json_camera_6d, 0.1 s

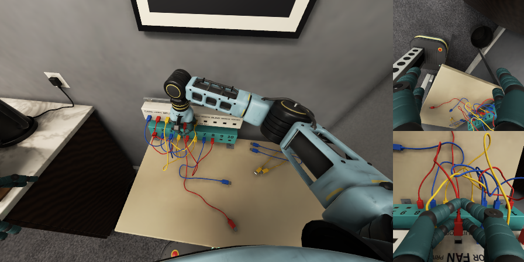R -52 -5 612, 1 60 80, -99 -9 7, 0, tips 19 -2 131, 19 7 132, -19 12 131, -19 -13 130. L -474 195 390, 25 54 80, -33 -73 59, 112, tips 19 66 131, 19 -66 131, -19 -66 131, -19 66 131. Base. Camera 1447, 0 -63 -77
{"right": {"position": [-0.052, -0.005, 0.612], "rotation": [-0.115, 0.796, -0.594, -0.993, -0.088, 0.075], "gripper": 0.000, "thumb": [0.019, -0.002, 0.131], "index": [0.019, 0.007, 0.132], "middle": [-0.019, 0.012, 0.131], "ring": [-0.019, -0.013, 0.130]}, "left": {"position": [-0.474, 0.195, 0.390], "rotation": [-0.912, 0.411, 0.005, -0.328, -0.734, 0.595], "gripper": 0.112, "thumb": [0.019, 0.066, 0.131], "index": [0.019, -0.066, 0.131], "middle": [-0.019, -0.066, 0.131], "ring": [-0.019, 0.066, 0.131]}, "base": [0.000, 0.000, 0.000]}

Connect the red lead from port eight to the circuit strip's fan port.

{"right": {"position": [-0.051, -0.011, 0.616], "rotation": [-0.114, 0.797, -0.593, -0.993, -0.087, 0.074], "gripper": 0.000, "thumb": [0.019, 0.026, 0.111], "index": [0.019, -0.034, 0.099], "middle": [-0.019, -0.026, 0.104], "ring": [-0.019, 0.024, 0.104]}, "left": {"position": [-0.474, 0.195, 0.390], "rotation": [-0.912, 0.411, 0.004, -0.328, -0.734, 0.595], "gripper": 0.112, "thumb": [0.019, 0.066, 0.131], "index": [0.019, -0.066, 0.131], "middle": [-0.019, -0.066, 0.131], "ring": [-0.019, 0.066, 0.131]}, "base": [0.000, 0.000, 0.000]}
